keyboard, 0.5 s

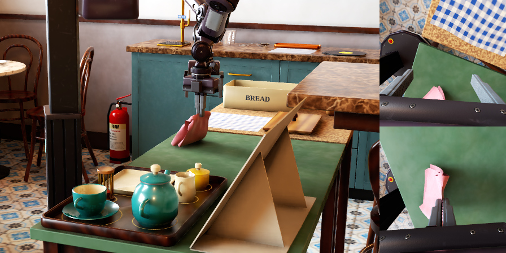R 42 446 2063, 0 100 1, 90 1 -44, 2. L 55 416 2248, 0 100 0, 100 0 -5, 110. Base. Camera 557, 0 23 97, 100 -1 0

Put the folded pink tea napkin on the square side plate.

R> a33 r37 s94 k1 e32 l1 x2 L> s1
